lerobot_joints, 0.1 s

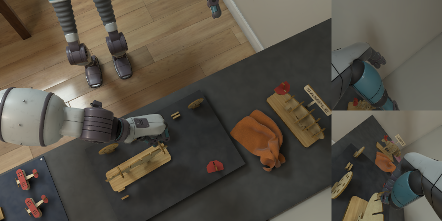R joints 128 26 -103 96 103 -32 -35, 764 147 974, 33 16 -93, -7 99 14, 0, tips 22 46 153, 26 64 155, 9 56 79. L joints 30 143 20 140 -113 100 24, 567 404 1357, 90 37 -23, 38 -93 0, 119, tips 21 13 152, 30 -130 154, 6 -130 154. Torso joints 391. Camera 965 111 1984, -28 8 -96, 29 96 0
{"right_j1.pos": 128.2, "right_j2.pos": 26.3, "right_j3.pos": -102.7, "right_j4.pos": 95.6, "right_j5.pos": 102.7, "right_j6.pos": -31.5, "right_j7.pos": -35.4, "right_grip.pos": 0, "right_thumb_x.pos": 21.7, "right_thumb_y.pos": 45.7, "right_thumb_z.pos": 153.2, "right_index_x.pos": 25.7, "right_index_y.pos": 64.4, "right_index_z.pos": 155.0, "right_middle_x.pos": 8.7, "right_middle_y.pos": 55.8, "right_middle_z.pos": 78.9, "left_j1.pos": 29.7, "left_j2.pos": 143.0, "left_j3.pos": 20.3, "left_j4.pos": 140.5, "left_j5.pos": -112.8, "left_j6.pos": 99.6, "left_j7.pos": 24.5, "left_grip.pos": 100, "left_thumb_x.pos": 21.4, "left_thumb_y.pos": 13.5, "left_thumb_z.pos": 151.9, "left_index_x.pos": 29.9, "left_index_y.pos": -129.6, "left_index_z.pos": 153.6, "left_middle_x.pos": 5.8, "left_middle_y.pos": -130.1, "left_middle_z.pos": 154.5, "t1.pos": 391.3}

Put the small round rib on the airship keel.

{"right_j1.pos": 127.3, "right_j2.pos": 26.2, "right_j3.pos": -103.0, "right_j4.pos": 95.5, "right_j5.pos": 101.8, "right_j6.pos": -30.9, "right_j7.pos": -35.3, "right_grip.pos": 0, "right_thumb_x.pos": 24.2, "right_thumb_y.pos": 55.8, "right_thumb_z.pos": 150.2, "right_index_x.pos": 27.2, "right_index_y.pos": 53.7, "right_index_z.pos": 151.2, "right_middle_x.pos": 8.8, "right_middle_y.pos": 55.9, "right_middle_z.pos": 78.9, "left_j1.pos": 29.8, "left_j2.pos": 143.0, "left_j3.pos": 20.3, "left_j4.pos": 140.5, "left_j5.pos": -112.9, "left_j6.pos": 99.6, "left_j7.pos": 24.5, "left_grip.pos": 100, "left_thumb_x.pos": 21.3, "left_thumb_y.pos": 13.5, "left_thumb_z.pos": 151.9, "left_index_x.pos": 30.0, "left_index_y.pos": -129.5, "left_index_z.pos": 153.6, "left_middle_x.pos": 5.8, "left_middle_y.pos": -130.1, "left_middle_z.pos": 154.5, "t1.pos": 391.3}
